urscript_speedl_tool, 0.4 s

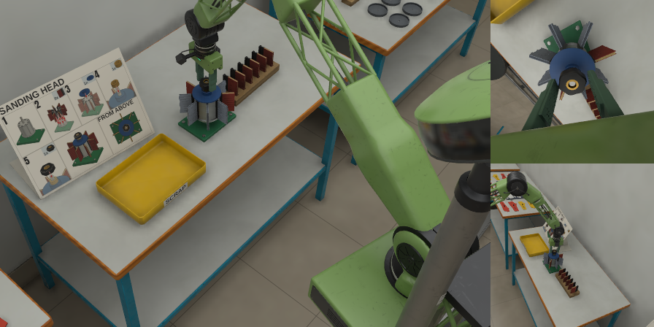R -85 1340 1490, 0 100 0, -63 0 77, 53. Base. Camera 1506, 2 76 66, 100 -3 0

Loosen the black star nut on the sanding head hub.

speedl(in_tool([0.000, 0.000, 0.001, 0.01, 0.00, 1.45]), a=5)
rq_move(126)
set_base([0.000, 0.000, 0.000])
